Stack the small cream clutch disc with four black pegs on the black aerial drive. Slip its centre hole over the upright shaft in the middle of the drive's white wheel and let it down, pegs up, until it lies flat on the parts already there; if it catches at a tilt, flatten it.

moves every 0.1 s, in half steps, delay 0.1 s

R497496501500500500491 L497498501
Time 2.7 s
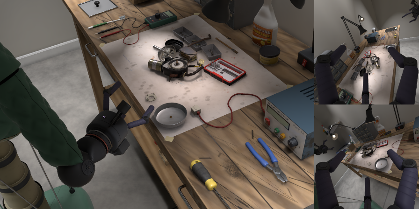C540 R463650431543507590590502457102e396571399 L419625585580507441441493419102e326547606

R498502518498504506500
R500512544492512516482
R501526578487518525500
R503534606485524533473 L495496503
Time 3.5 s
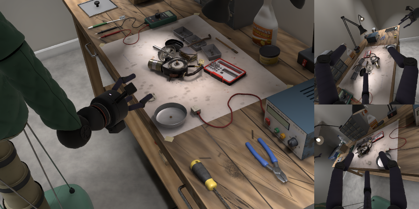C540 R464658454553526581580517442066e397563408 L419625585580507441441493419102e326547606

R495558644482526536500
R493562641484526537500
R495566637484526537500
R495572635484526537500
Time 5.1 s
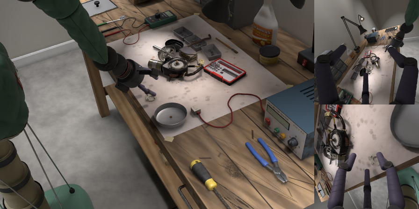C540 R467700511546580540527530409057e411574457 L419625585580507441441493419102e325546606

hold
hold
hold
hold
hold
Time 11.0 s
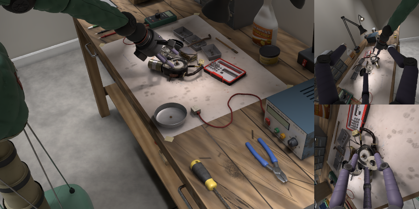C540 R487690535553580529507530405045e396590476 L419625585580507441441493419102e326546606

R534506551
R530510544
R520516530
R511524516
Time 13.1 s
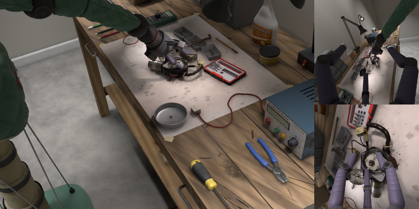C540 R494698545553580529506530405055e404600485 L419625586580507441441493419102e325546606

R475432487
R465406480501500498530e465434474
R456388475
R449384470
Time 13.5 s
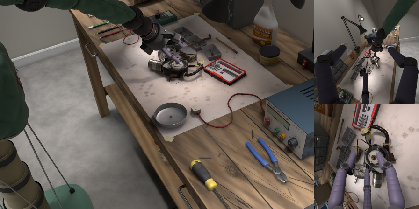C540 R491688544553580529507530405055e401593482 L419625586580507441441493420102e325546606

R449392470
R456414475
hold
R484474491
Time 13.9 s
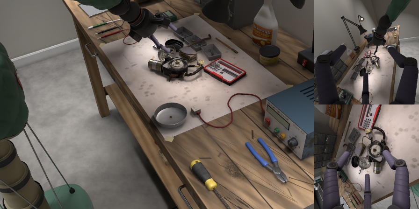C540 R484673540554579529507530405085e393580476 L419625585580507441441493420102e325546606

hold
hold
hold
hold
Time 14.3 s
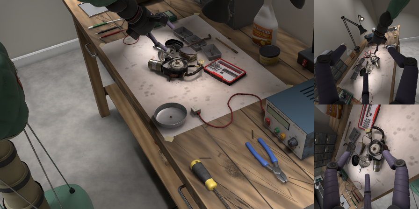C540 R483671539553580529507530405085e391577475 L419625586580507441441493420102e326547606

hold
hold
hold
hold
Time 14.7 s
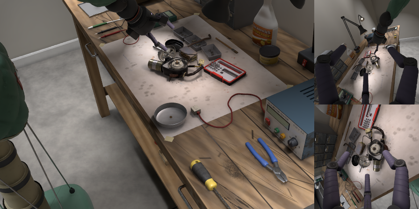C540 R483671539553580529507530405085e391577475 L419625586580507441441493419102e326546606

hold
hold
hold
hold
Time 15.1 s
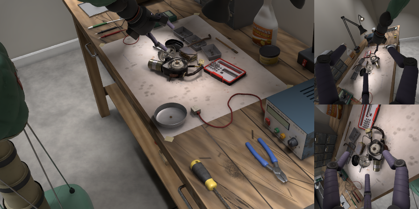C540 R483671539553580529507530405085e391577475 L419625586580507441441493419102e326546606

done
